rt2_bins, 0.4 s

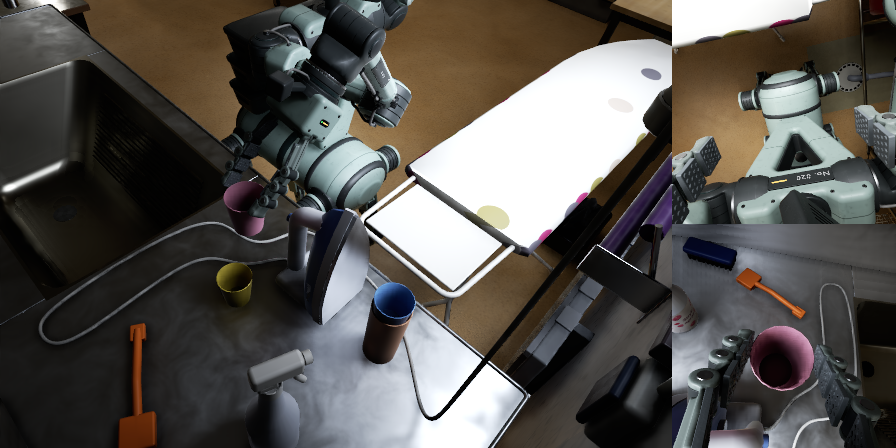R 494 -599 262, -7 -69 -72, -100 10 1, 57. L 333 -10 316, 0 0 -100, 0 -100 0, 116. Camera 867 -852 715, -42 50 -76, 71 70 7

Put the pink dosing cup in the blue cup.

0 200 108 148 128 128 174 137 128 128 128 128 128 128 0
